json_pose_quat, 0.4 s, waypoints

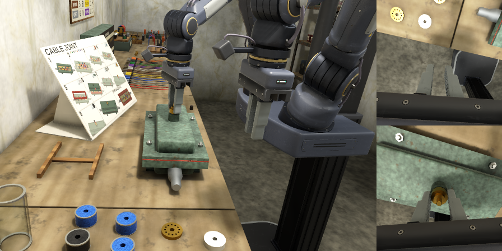R 473 112 145, -1 0 -100, 22 -98 0, 27. L 392 436 217, 0 0 -100, 0 -100 0, 18. Base. Camera 655 908 427, -25 -89 -38, -97 24 9
{"right": {"position": [0.473, 0.112, 0.145], "rotation": [0.002, -0.994, -0.110, 0.003], "gripper": 0.027}, "left": {"position": [0.392, 0.436, 0.217], "rotation": [0.001, 1.000, 0.000, -0.001], "gripper": 0.018}, "base": [0.000, 0.000, 0.000]}

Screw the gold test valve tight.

{"right": {"rotation": [0.000, -0.940, 0.342, 0.002], "gripper": 0.022}}
